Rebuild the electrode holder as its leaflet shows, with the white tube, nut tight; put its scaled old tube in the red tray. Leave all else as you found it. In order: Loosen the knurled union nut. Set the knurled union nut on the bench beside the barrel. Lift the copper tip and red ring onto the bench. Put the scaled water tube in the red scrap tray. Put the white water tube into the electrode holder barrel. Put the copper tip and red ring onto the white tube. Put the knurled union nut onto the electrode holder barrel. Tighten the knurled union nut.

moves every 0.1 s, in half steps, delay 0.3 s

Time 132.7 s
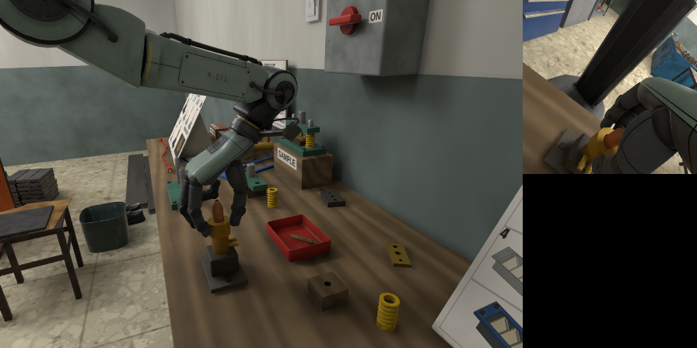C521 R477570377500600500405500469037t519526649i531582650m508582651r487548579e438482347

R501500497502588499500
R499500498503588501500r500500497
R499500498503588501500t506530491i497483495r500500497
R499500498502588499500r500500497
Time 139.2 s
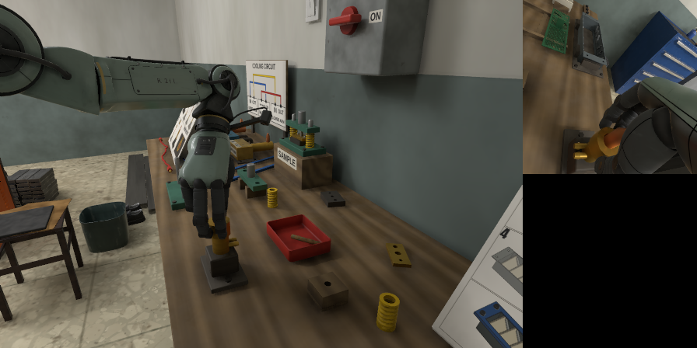C521 R477570376500600500485500401038t516527648i533582651m508585650r487552568e417495348

R500480500500470500500t502491500i499510500m500511499r500499506
R500480500500468500500t501490500i500509500m500511499
R499478498500468500500t501489500i500510500m500511500r500500502
R500472500499470498500t500490500i500510500m500510500
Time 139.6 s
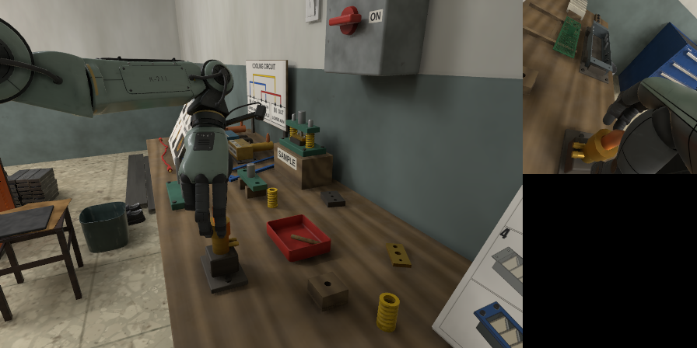C521 R477567377500600500501500400061t518516649i531597650m508597650r487549576e412499345

R500468500499470498500t500493500m500505500
R500464500500470500500
R500462500500470500500
R499464498500470500500
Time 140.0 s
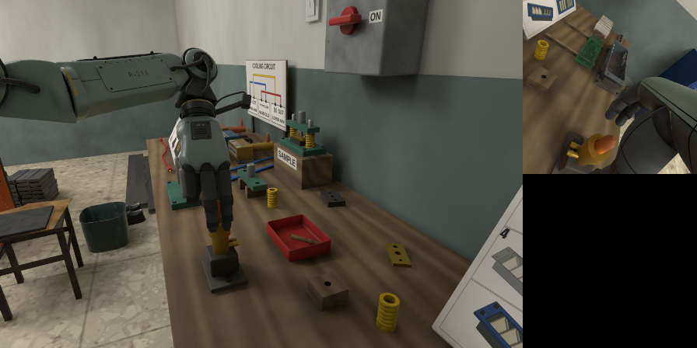C521 R477561377500600500525500403087t519504649i531609650m508610650r487549579e406503341

R489462493503476494500
R477460483509482483500
R463462475514488476500
R454466468516494472500
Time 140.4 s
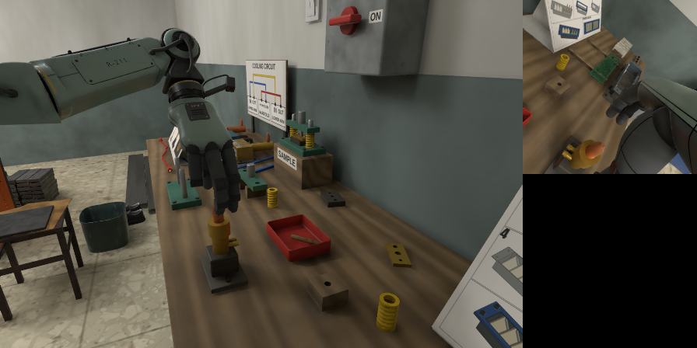C521 R477553376500600501546500411090t519501649i531611650m508611650r487549579e401506336

R451468466518496471500
R451470466518496471500
R454472468519498473500
R458474471517498474500
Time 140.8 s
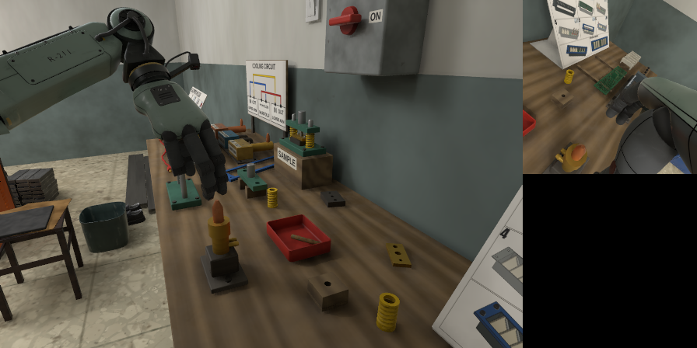C521 R469544371518598512554500416090t519501649i531611650m508611650r487549579e386513321

R466478476513498479500
R476486482510498485500
R488494491507498492500
R497498499
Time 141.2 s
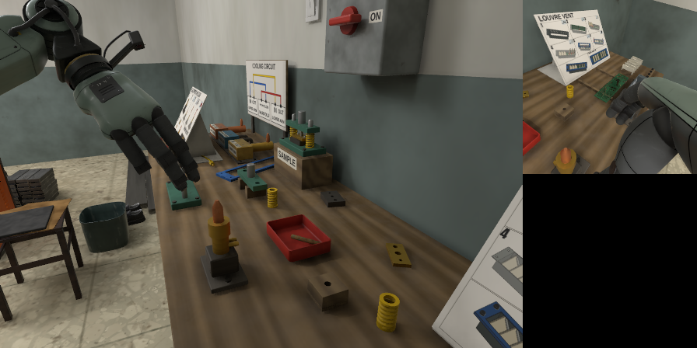C521 R460537365537590525556500417090t519501649i531611650m508611650r487549579e373514304

hold
hold
hold
hold
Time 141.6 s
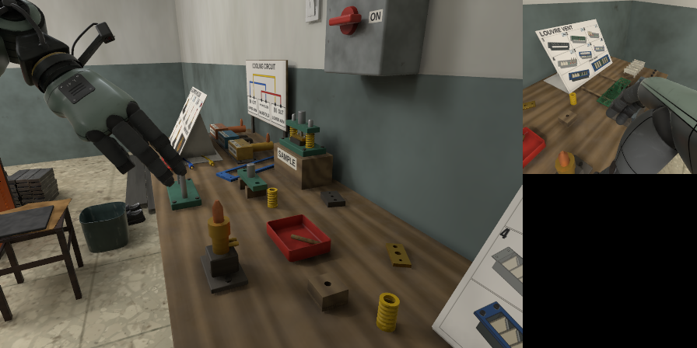C521 R458535363541587529557500418090t519501649i531611650m508611650r487549579e371514300

hold
hold
hold
hold
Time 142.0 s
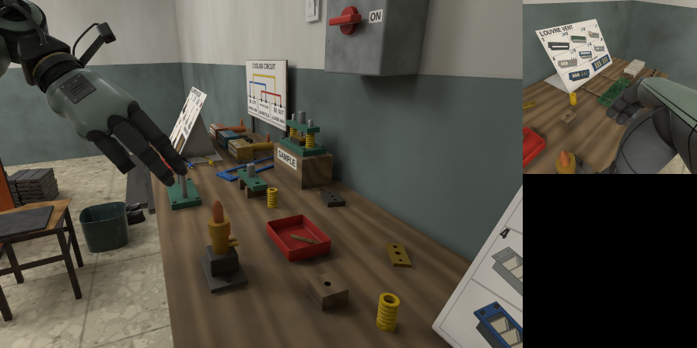C521 R458535363541587529557500418090t519501649i531611650m508611650r487549579e371514300

hold
hold
hold
hold
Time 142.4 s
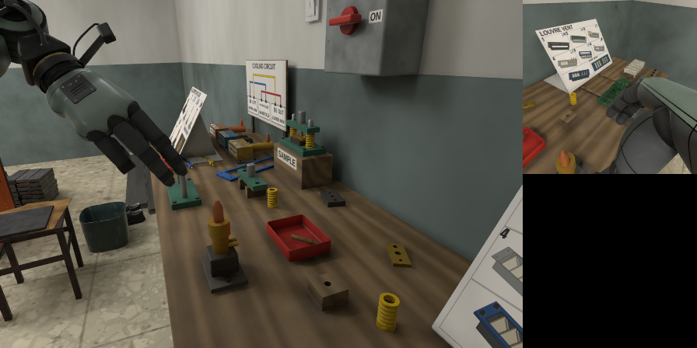C521 R458536364541587529557500418090t519501649i531611650m508611650r487549579e371514300

hold
hold
hold
hold
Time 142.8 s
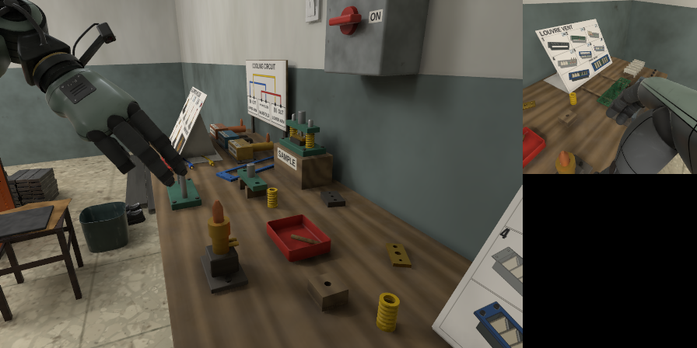C521 R458536363541587529557500418090t519501649i531611650m508611650r487549579e371514300

done
